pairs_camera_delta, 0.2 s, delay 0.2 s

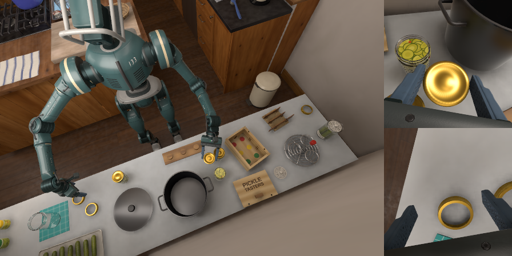R -666 361 1058, 7 42 91, 83 49 -29, 95. L 97 166 1012, -9 96 25, -98 -13 13, 65. Base. Camera 1130, -7 -42 -90

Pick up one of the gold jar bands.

R: position x=-22 y=+32 z=-14 rotation rx=-0.1 ry=+0.0 rz=+0.0 | L: position x=+0 y=+0 z=+0 grip=-4 | base forward=+0 left=+0 turn_left=+0.0
